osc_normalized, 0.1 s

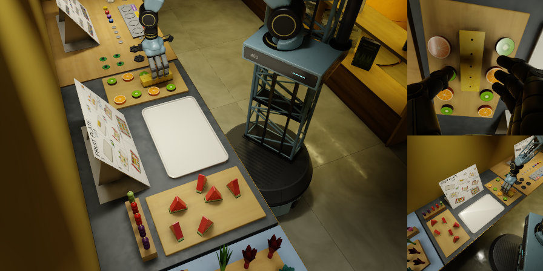R 337 -487 98, 0 1 -100, 44 90 1, 79, tips 0 -54 176, 30 48 178, 0 48 178, -30 48 178. Base. Camera 1249 510 1129, -52 -41 -75, -61 79 0

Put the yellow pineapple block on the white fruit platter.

[-0.004, -0.002, -0.009, 0.000, 0.000, 0.000, 0.02, 0.000, -0.013, 0.000, 0.000, 0.021, 0.000, 0.000, 0.021, 0.000, 0.000, 0.021, 0.000, 0.000, 0.000, 0.000]
